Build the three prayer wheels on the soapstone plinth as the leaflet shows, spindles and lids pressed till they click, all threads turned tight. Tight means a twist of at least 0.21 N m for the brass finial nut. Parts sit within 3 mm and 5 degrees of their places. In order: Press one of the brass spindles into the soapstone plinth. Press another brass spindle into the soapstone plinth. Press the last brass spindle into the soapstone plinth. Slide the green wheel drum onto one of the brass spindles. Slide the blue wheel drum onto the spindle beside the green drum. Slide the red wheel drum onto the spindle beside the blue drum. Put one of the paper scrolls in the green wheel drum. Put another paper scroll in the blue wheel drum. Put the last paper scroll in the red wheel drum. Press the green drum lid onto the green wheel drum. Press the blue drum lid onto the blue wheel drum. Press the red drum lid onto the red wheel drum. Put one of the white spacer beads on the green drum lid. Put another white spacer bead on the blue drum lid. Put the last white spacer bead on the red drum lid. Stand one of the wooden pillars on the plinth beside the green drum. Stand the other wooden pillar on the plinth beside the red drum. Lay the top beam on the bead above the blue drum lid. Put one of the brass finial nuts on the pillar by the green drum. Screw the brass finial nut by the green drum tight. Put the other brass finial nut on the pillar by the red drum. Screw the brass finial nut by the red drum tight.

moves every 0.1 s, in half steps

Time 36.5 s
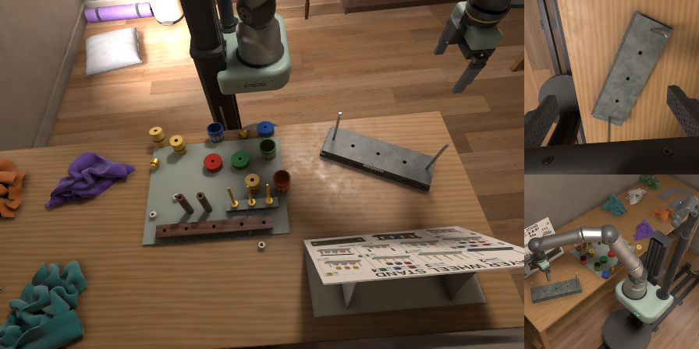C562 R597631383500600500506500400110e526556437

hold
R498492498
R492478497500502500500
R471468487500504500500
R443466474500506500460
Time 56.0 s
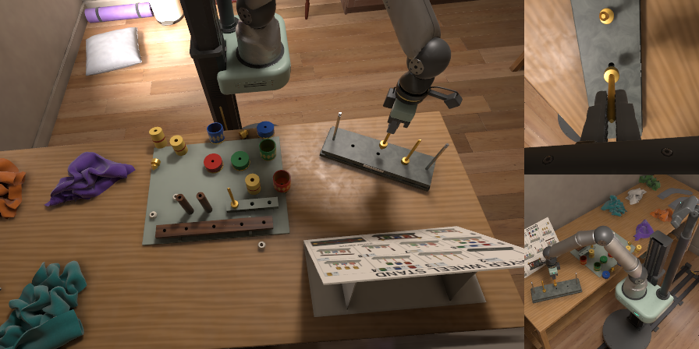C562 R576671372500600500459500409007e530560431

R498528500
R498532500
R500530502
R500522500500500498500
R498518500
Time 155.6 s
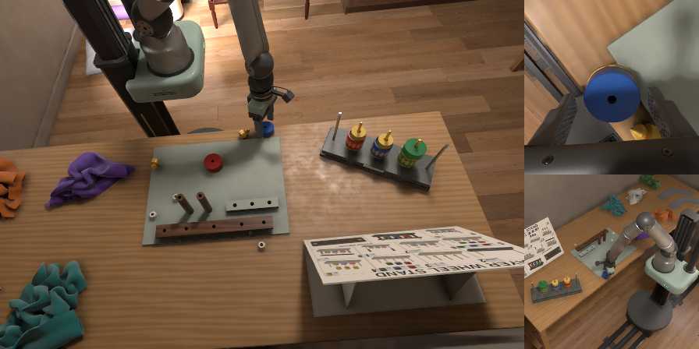C562 R490702401501599485459486410072e466562443

R500526496
R502522498
R500512498
hold
R500500500
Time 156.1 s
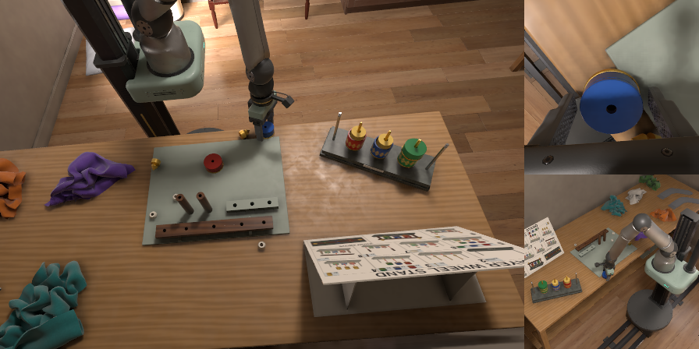C562 R490706401501599484459486410072e468565440

R500500500500500502472
hold
hold
hold
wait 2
R500488500
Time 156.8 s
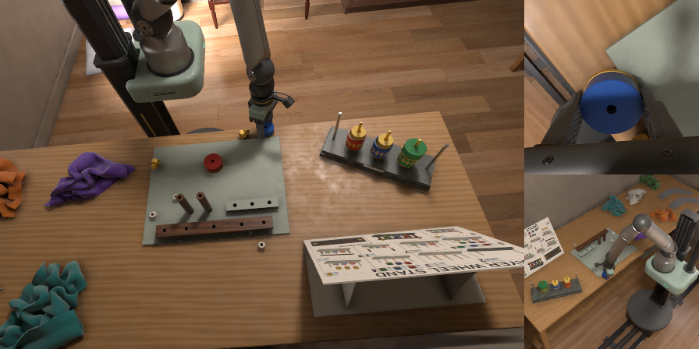C562 R490706401500599485459486410055e469566440

R502472500
R503448494502500500500
R507430487
R511418475504500500500
R519416466506500501500
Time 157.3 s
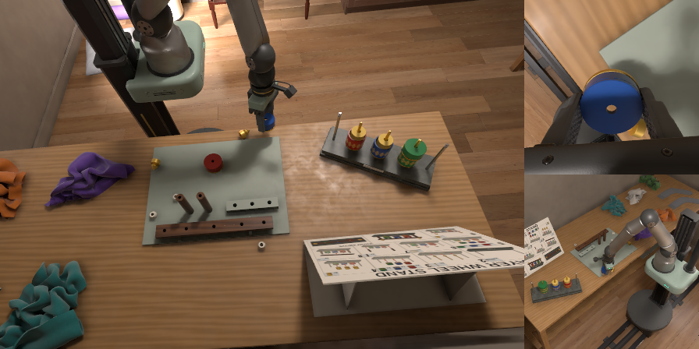C562 R492691398501599486459488410055e459558445

R523420451508500501500
R527424447508500501500
R528428443506500501500
R530428443506500501500
R530428443506500501500
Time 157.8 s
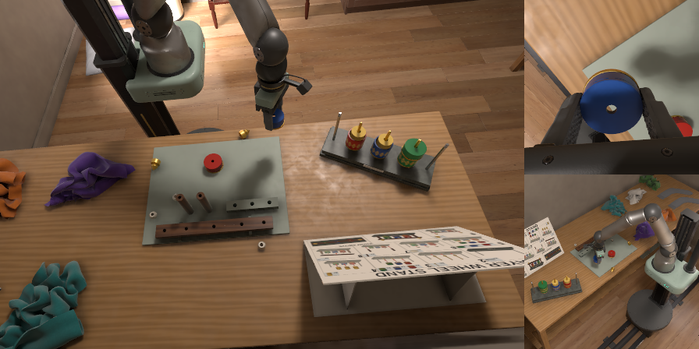C562 R499670383500600493459494409055e453555441

R530432441506500499500
R530444441506500499500
R529460445508500501500
R518490464
R509514485502500500500
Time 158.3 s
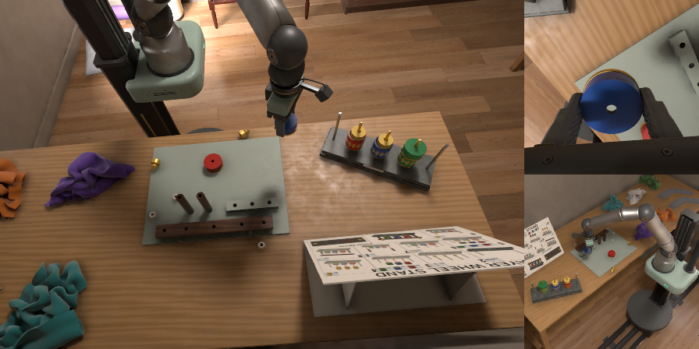C562 R506657369499600500459499409055e456559434

R502514498
hold
R500500500
hold
B501500500
B507500500
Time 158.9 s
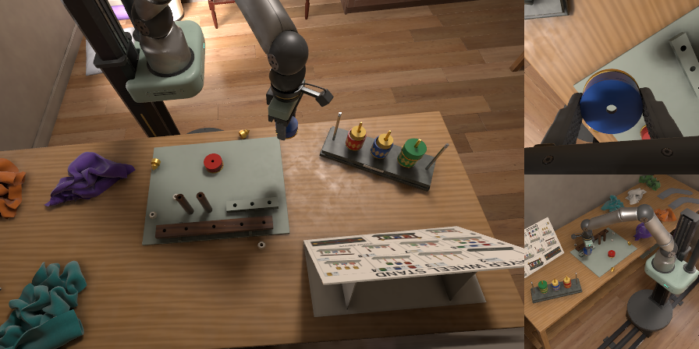C562 R506659368499600500459499409055e457560433

B518500500
B530500500
B542500500
B551500499
B557500499
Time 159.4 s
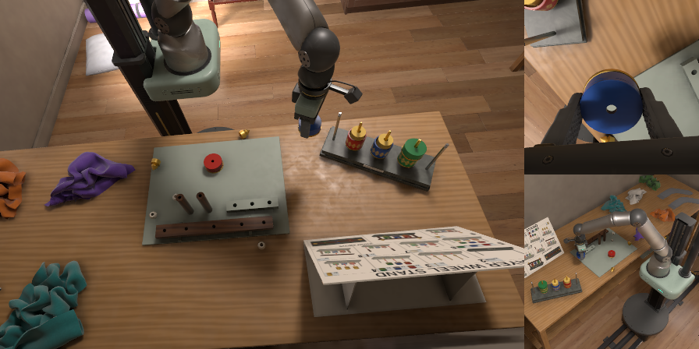C562 R524659369499600500459500409055e475560434

B561501500
B563501500
B563500500
B560500499
B553500499
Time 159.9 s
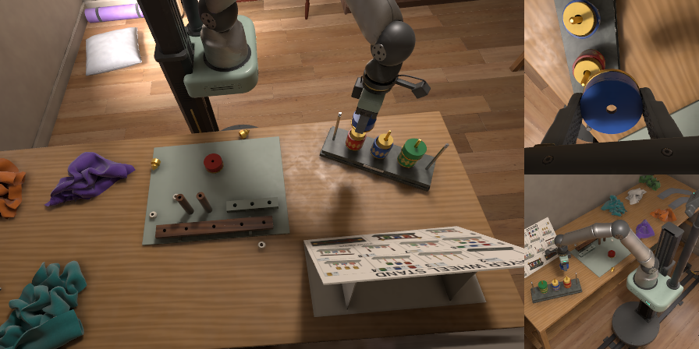C562 R558659372499600500459499409055e509560436

B545500500
B535501500
B523501500
B511500500
hold
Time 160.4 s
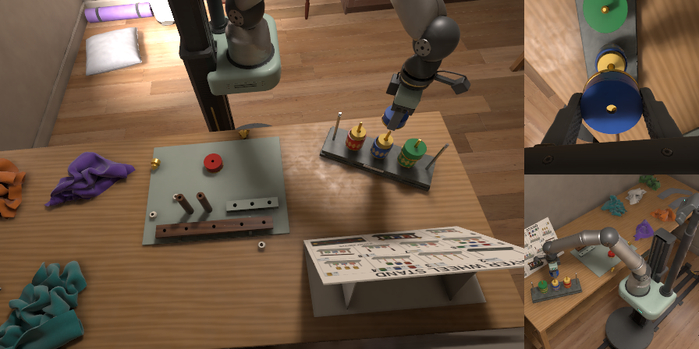C562 R575659373499600500459499409055e526560437

hold
hold
hold
hold
R500488500
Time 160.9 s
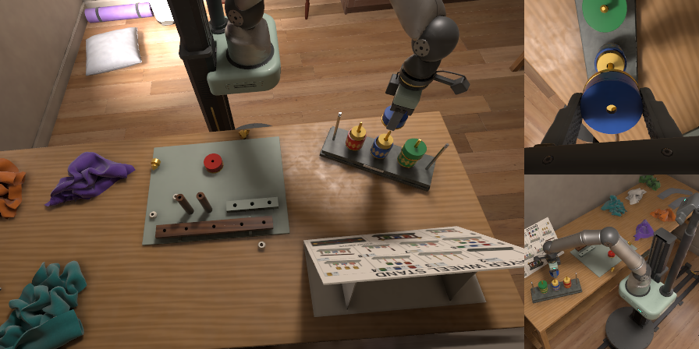C562 R574659373499600500459500409055e525560437

R502482500
R506512499
R510548499
R508552497
R502534500
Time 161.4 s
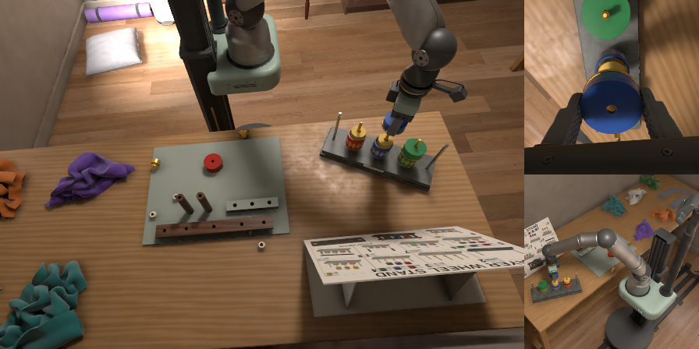C562 R576665372499600500459499409055e528562435

R498516500
hold
hold
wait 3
R498500500
hold
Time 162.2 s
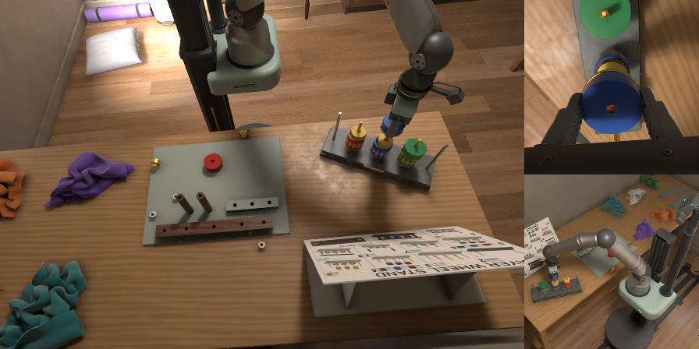C562 R576667372499600500459499409055e529563435

hold
hold
R500512500502500500500
R502526500
R502536498
R502538500
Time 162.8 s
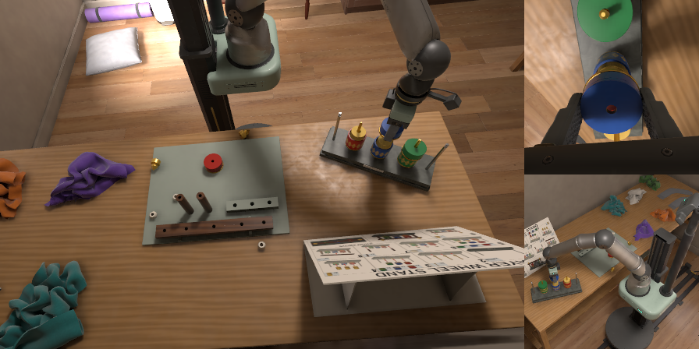C562 R576672372499600501459500409055e531565433

R502534500500500498500
R500528500
R498528500
R500530500
R500528500
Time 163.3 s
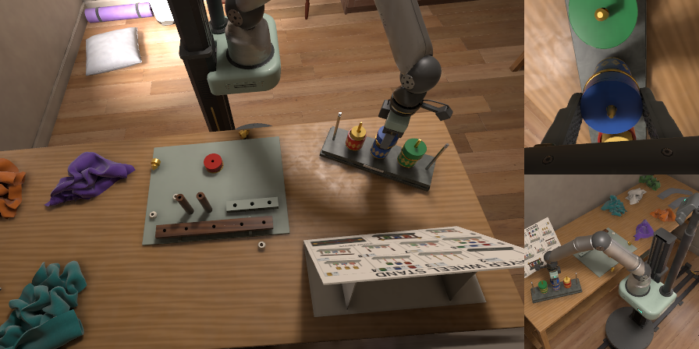C562 R576680372500600501459501409055e533568431

R500526500
R500524500
R500520502
R502520502
R500522502
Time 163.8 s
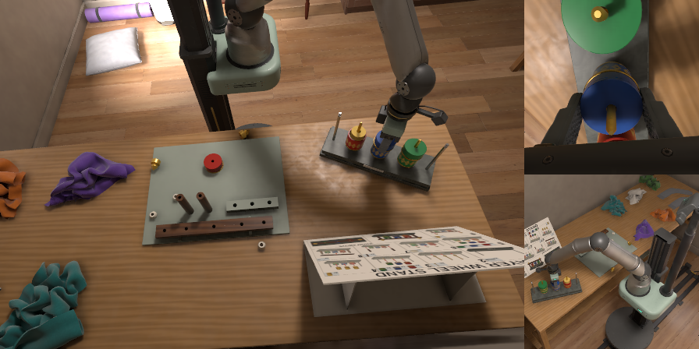C562 R576685372501600500459500409055e535569429

R500522502
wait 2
R500514502
R500506502502500502512
R500504502
hold
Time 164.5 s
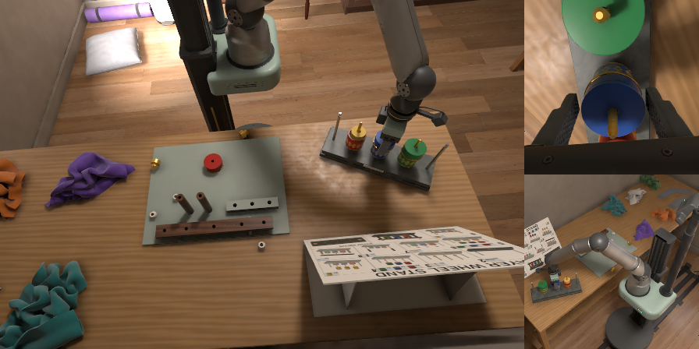C562 R576686372500600501459501409067e535570429

hold
R500496498
R500484498
R498466500
R490438501
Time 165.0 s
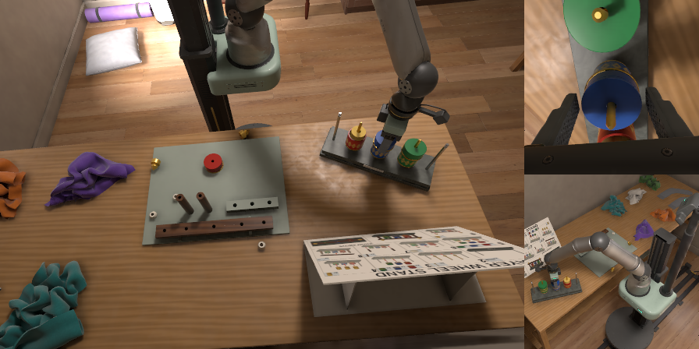C562 R576682372500600501459501409067e534568430

R478418498
R449420497
R421438498
R403460496
R395478495500500500505
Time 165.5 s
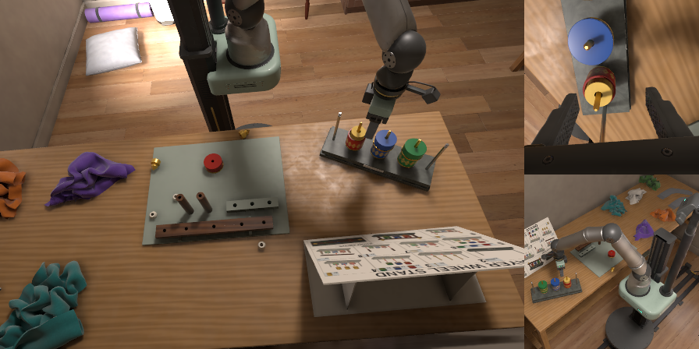C562 R560664372500600500459501409067e519557436

R391494495
R389504495
R389512497
R391516495
R391520495
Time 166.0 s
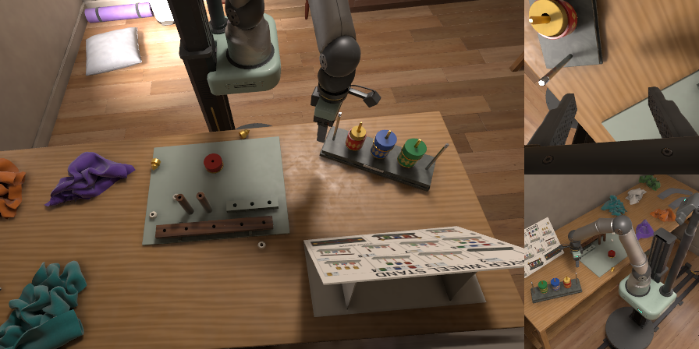C562 R529665371501600500459501409072e505551438

R393522495
R393524497
R393524495
R391524495
R391524495
